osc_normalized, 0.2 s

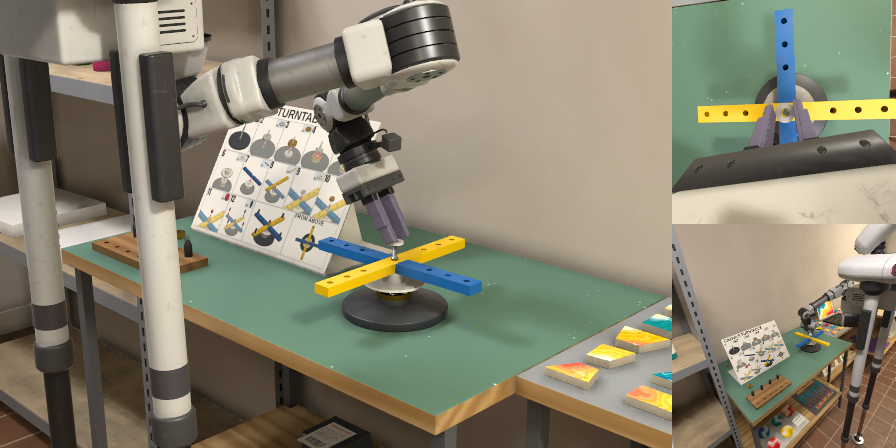R 595 -94 136, 10 -48 -87, -98 -19 0, 26. Base. Camera -483 -1117 603, 65 70 -29, 73 -68 -2

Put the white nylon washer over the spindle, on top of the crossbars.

[0.001, 0.000, -0.071, 0.000, 0.000, 0.000, 0.72, 0.000, 0.000, 0.000]
